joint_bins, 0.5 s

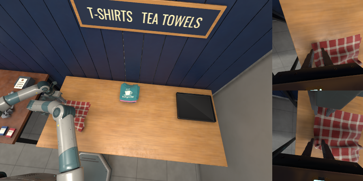R joints 95 -20 -116 68 -80 74 -95, 552 207 835, 7 -14 -99, 0 -99 14, 35. L joints 82 35 -92 81 -87 79 45, 675 208 836, -7 -14 -99, 1 -99 14, 34. Torso joints 682. Base. Camera 278 -496 1970, 47 2 -88, 10 -99 4

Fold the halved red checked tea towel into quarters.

138 145 140 151 128 116 134 77 143 120 123 131 125 149 142 75 128 128 128 128
